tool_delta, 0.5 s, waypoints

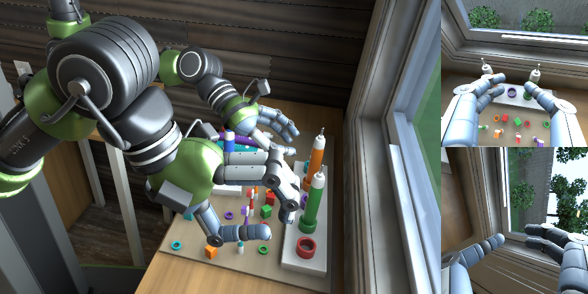R 68 282 243, 88 42 -20, 42 -90 -5, 29, tips 0 -24 129, 12 23 131, -12 23 131. L 143 401 559, 86 51 -8, -14 8 -99, 31, tips 0 25 146, 12 -24 147, -12 -24 147. Base. Camera 623, 1 60 80, 100 -1 0

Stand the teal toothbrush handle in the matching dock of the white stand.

R500500500500500500501t500500500i500500500m500500500 L475405501502450508499t500499500i500500500m500500500 B500500500
